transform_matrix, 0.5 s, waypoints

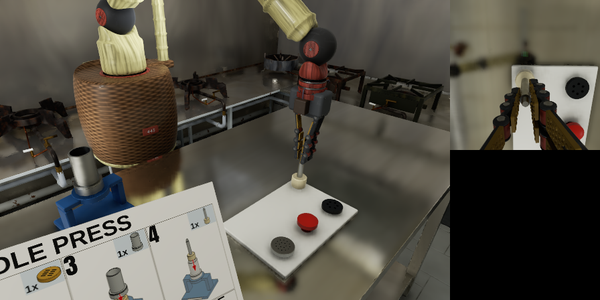R 725 211 119, 0 0 -100, 99 13 0, 14. Base. Camera 1156 -380 518, -70 53 -48, 61 79 -1
matrix: -0.126 0.992 -0.002 0.725 0.992 0.126 -0.004 0.211 -0.003 -0.002 -1.000 0.119; gripper: 0.014
base: 0.000 0.000 0.000

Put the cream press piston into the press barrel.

matrix: -0.127 0.992 -0.002 0.700 0.992 0.127 -0.003 0.156 -0.003 -0.002 -1.000 0.176; gripper: 0.000
